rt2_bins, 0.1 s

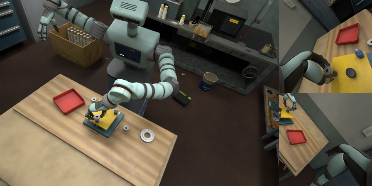R 438 -316 264, 0 0 -100, 100 0 0, 81, tips 13 -10 103, 18 89 104, 3 90 105. L 674 85 119, 0 1 -100, -55 84 1, 23, tips 13 -22 104, 20 -57 105, 5 -59 105. Base. Camera 1004 312 740, -66 -13 -74, -36 92 16

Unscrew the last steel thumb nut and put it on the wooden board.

0 128 128 128 128 128 128 0 128 128 128 128 128 128 128 128 128 128 128 128 127 128 166 237 128 126 128 128 129 128 128 129 128 128 128 128
